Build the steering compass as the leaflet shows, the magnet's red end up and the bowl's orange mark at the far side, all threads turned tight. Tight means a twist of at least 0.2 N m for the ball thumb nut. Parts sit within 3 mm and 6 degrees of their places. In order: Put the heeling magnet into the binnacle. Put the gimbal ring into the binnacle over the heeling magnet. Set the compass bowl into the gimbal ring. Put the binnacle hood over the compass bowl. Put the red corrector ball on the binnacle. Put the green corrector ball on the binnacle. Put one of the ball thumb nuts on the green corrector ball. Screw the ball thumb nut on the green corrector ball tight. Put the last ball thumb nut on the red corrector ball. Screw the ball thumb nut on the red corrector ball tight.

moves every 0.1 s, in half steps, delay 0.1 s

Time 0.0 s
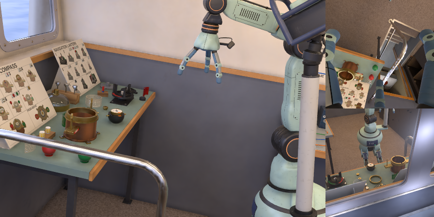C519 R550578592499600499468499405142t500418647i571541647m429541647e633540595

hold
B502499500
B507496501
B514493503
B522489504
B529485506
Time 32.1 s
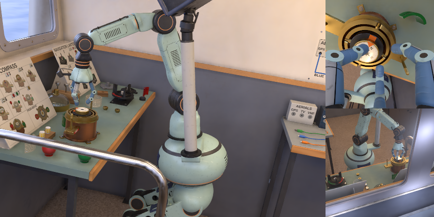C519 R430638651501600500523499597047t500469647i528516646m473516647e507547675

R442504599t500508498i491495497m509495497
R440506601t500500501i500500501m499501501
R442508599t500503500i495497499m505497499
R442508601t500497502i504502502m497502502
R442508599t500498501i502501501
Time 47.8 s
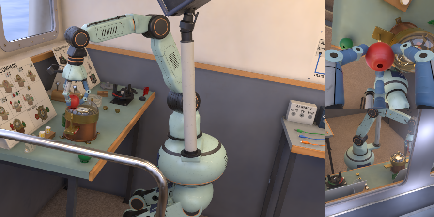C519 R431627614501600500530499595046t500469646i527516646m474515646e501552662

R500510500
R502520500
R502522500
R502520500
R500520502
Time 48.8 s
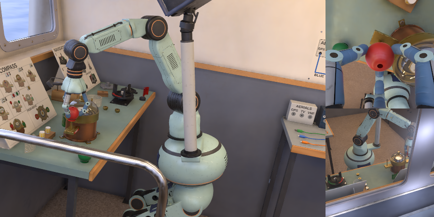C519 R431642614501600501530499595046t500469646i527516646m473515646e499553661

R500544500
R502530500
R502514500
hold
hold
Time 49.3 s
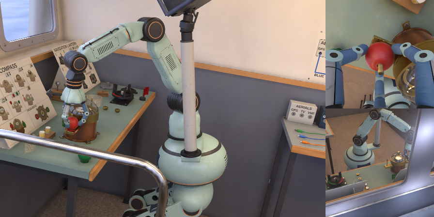C519 R431651614501600501530499595046t500469646i528516646m474515646e496555660

hold
R500500500t500508498i489494497m510494497
Rt500501500i499500500m501500500
Rt500498500i502501500m498501500
Rt500496500i503502500m497502500
Rt500493500i505503500m493504500
Rt500493500i505503500
Rt500496500
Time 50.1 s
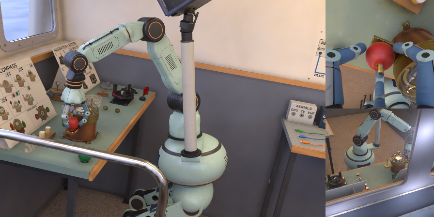C519 R431651614501600501530499595057t500463646i532518647m469518647e496555659

Rt500499500i501501500m498501500
hold
hold
R500478500500496500500t500498500i502501500m498501500
R502454496500488500500
R514438482500464498500
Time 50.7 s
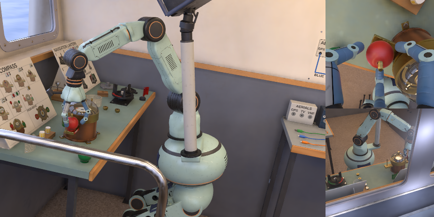C519 R431647614501600501528499596064t500460646i535520647m465520647e497555660

R527436461500438498500
R543466435500420500500
R552506419500418500500
R554532415500416498500
R554546417500416498500
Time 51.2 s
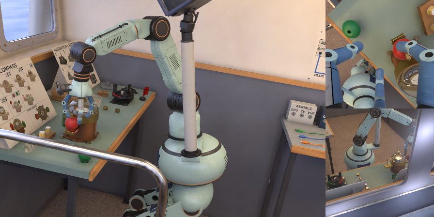C519 R441640599500600501466499594067t500459646i536521647m464520647e501553657

R550552427500422500500
R541554441498432500500
R525546463498456498500
R512536482498478498500
R504520494
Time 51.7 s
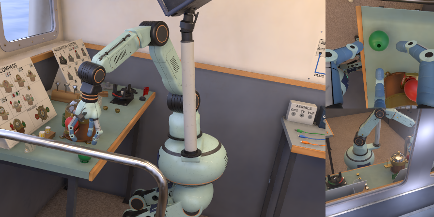C519 R452653583500600502419499559067t500459646i536521647m464520647e500557646

hold
R500500500500500500500
R500500500
R500504500
R502518504
R502534506
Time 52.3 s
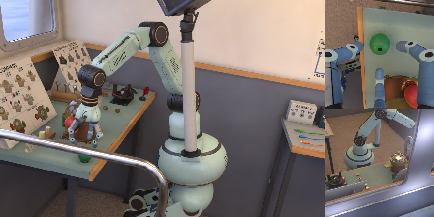C519 R452655583500600501418499558067t500459646i536521647m464520647e500558645

R500546502
R500552500
R500546500
R500534500
R500518502
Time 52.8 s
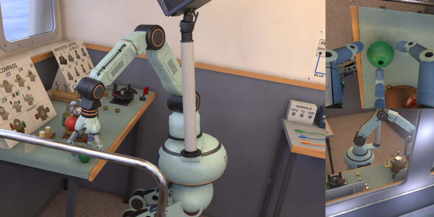C519 R452667583500600501418499558067t500459646i536521647m464520647e497561643

hold
R500500500
Rt500505500i495498500m504498500
hold
Ri496497500m504498500
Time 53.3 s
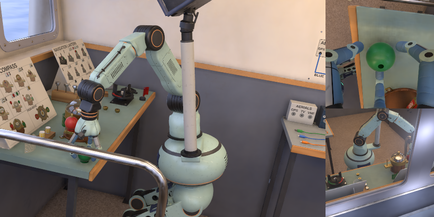C519 R452668583500600501418499558063t500461646i534520647m465520647e496561642

Rt500505500i496497500m504498500
Ri496497500m504498500
Rt500505500i495497500m504498500
Rt500504500i500500499m504498500
Rt500499500m504498500
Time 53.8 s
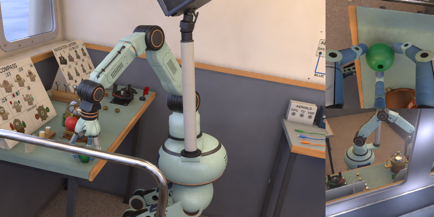C519 R452668583500600501418499558051t500467647i530517647m471517647e496561642

Rt500501500i498499500m501500500
Rt500507498i489494497m507495497
Rt500514496i482490494m515491494
Rt500518494i477487491m521488491
Ri479487491
Rt500516494
hold
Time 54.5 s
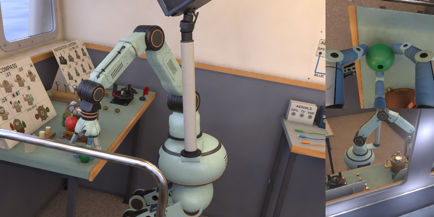C519 R452669583500600501418499558047t500469646i528516646m473516646e496561642

Ri479488491
hold
R500496502
R502478506
R502456516500496500500
R507436540500478500500
R509424562500456500500
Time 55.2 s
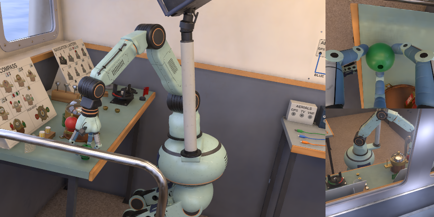C519 R453662586500600501417499555047t500469646i528516646m474516646e500557647

R514420576500442500500
R514420582500436500500
R514424586502436498500
R512426586502434498500
R508428590502434498500
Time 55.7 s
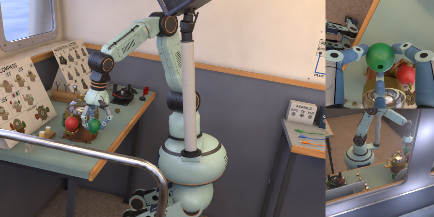C519 R456644605499600500400499509047t500469646i528516646m474516646e510547664

R502434594502434500500
R496442598502434500500
R490450604502434498500
R478462609502434498500
R470476609502434498500
